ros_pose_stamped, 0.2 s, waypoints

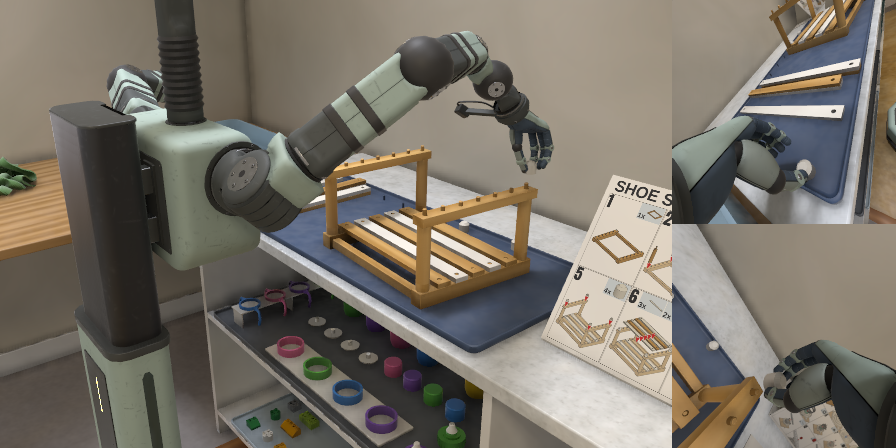R 630 -273 231, 3 -18 -98, 100 2 3, 18, tips 13 24 104, 18 54 105, 3 54 105, -11 48 102. L 380 548 65, -16 -22 -96, -81 59 0, 38, tips 13 -14 104, 18 -65 105, 3 -65 105, -10 -65 102. Base. Camera -428 -1072 634, 55 75 -38, 80 -60 -2
right_pose: {position: {x: 0.6296, y: -0.2728, z: 0.2312}, orientation: {x: 0.699, y: 0.709, z: -0.054, w: 0.075}}
right_gripper: {position: 0.0178}
right_thumb: {thumb_x: 0.0126, thumb_y: 0.0236, thumb_z: 0.1044}
right_index: {index_x: 0.0182, index_y: 0.0539, index_z: 0.1052}
right_middle: {middle_x: 0.0033, middle_y: 0.0540, middle_z: 0.1053}
right_ring: {ring_x: -0.0106, ring_y: 0.0485, ring_z: 0.1022}
left_pose: {position: {x: 0.3796, y: 0.5482, z: 0.0651}, orientation: {x: 0.451, y: -0.882, z: 0.063, w: 0.121}}
left_gripper: {position: 0.0378}
left_thumb: {thumb_x: 0.0128, thumb_y: -0.0144, thumb_z: 0.1044}
left_index: {index_x: 0.0178, index_y: -0.0646, index_z: 0.1055}
left_middle: {middle_x: 0.0033, middle_y: -0.0649, middle_z: 0.1050}
left_ring: {ring_x: -0.0102, ring_y: -0.0646, ring_z: 0.1018}
base: {forward: 0.0000, left: 0.0000, turn_left: 0.000}

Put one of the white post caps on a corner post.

right_pose: {position: {x: 0.6184, y: -0.2744, z: 0.2212}, orientation: {x: 0.677, y: 0.730, z: -0.052, w: 0.077}}
right_gripper: {position: 0.0030}
right_thumb: {thumb_x: 0.0134, thumb_y: 0.0302, thumb_z: 0.1030}
right_index: {index_x: 0.0178, index_y: 0.0501, index_z: 0.1040}
right_middle: {middle_x: 0.0034, middle_y: 0.0528, middle_z: 0.1038}
right_ring: {ring_x: -0.0106, ring_y: 0.0490, ring_z: 0.1022}
left_pose: {position: {x: 0.3799, y: 0.5486, z: 0.0649}, orientation: {x: 0.451, y: -0.882, z: 0.062, w: 0.121}}
left_gripper: {position: 0.0372}
left_thumb: {thumb_x: 0.0120, thumb_y: -0.0133, thumb_z: 0.1044}
left_index: {index_x: 0.0177, index_y: -0.0650, index_z: 0.1055}
left_ring: {ring_x: -0.0101, ring_y: -0.0648, ring_z: 0.1019}
base: {forward: 0.0000, left: 0.0001, turn_left: -0.001}
